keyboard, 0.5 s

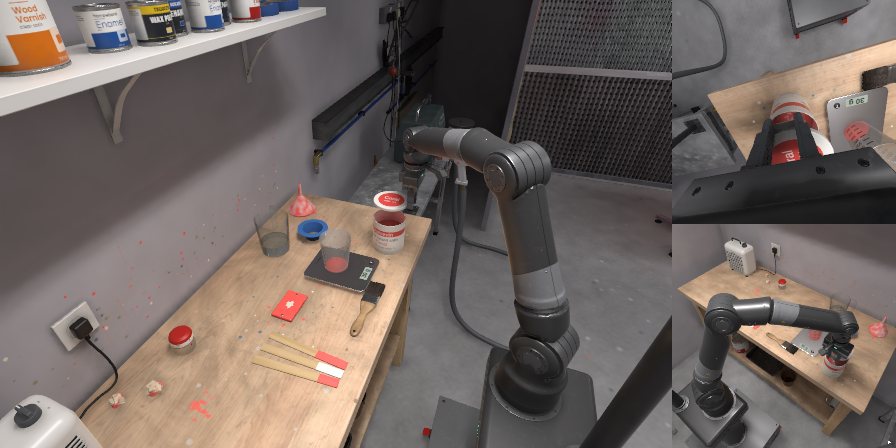R 229 676 1071, 0 100 0, -41 0 -91, 29. Camera 876, -2 58 82, 100 3 0

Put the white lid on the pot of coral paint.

> a2 f50 w1 x29
